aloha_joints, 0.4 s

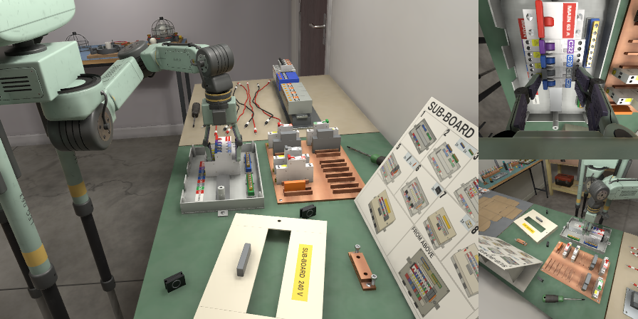R joints -84 99 73 135 -108 -95 37, 539 87 76, 0 0 -100, 100 0 0, 62. Torso joints 613. Base. Camera 587 -812 527, -1 88 -47, 100 -3 -6
[-1.472, 1.726, 1.280, 2.348, -1.886, -1.665, 0.654, 0.52, 0.613, 0.000, 0.000, 0.000]

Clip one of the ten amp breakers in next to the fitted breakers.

[-1.472, 1.740, 1.251, 2.333, -1.916, -1.679, 0.660, 0.52, 0.614, 0.000, 0.000, 0.000]
